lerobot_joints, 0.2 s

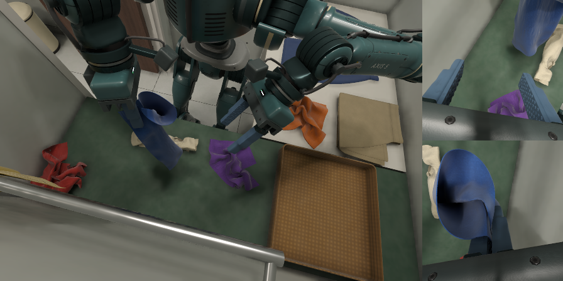R joints 121 12 -95 86 107 -80 -48, 472 44 1179, 27 17 -95, 80 50 32, 2. L joints 132 81 -107 133 98 -62 -9, 407 223 1155, 56 -41 -72, -80 -50 -34, 71. Torso joints 413. Base. Camera 577 235 1530, -34 -11 -93, -41 91 5
{"right_j1.pos": 120.9, "right_j2.pos": 11.8, "right_j3.pos": -94.6, "right_j4.pos": 85.6, "right_j5.pos": 107.4, "right_j6.pos": -80.5, "right_j7.pos": -47.5, "right_grip.pos": 2, "left_j1.pos": 131.5, "left_j2.pos": 80.6, "left_j3.pos": -106.5, "left_j4.pos": 133.1, "left_j5.pos": 97.9, "left_j6.pos": -61.8, "left_j7.pos": -9.3, "left_grip.pos": 64, "t1.pos": 412.7, "forward.pos": 0.0, "left.pos": 0.0, "turn_left.pos": 0.0}

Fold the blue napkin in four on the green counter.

{"right_j1.pos": 120.9, "right_j2.pos": 11.8, "right_j3.pos": -94.5, "right_j4.pos": 85.6, "right_j5.pos": 107.4, "right_j6.pos": -80.5, "right_j7.pos": -47.6, "right_grip.pos": 0, "left_j1.pos": 132.0, "left_j2.pos": 79.3, "left_j3.pos": -105.6, "left_j4.pos": 132.2, "left_j5.pos": 100.9, "left_j6.pos": -62.5, "left_j7.pos": -6.8, "left_grip.pos": 64, "t1.pos": 412.7, "forward.pos": 0.0, "left.pos": 0.0, "turn_left.pos": 0.0}
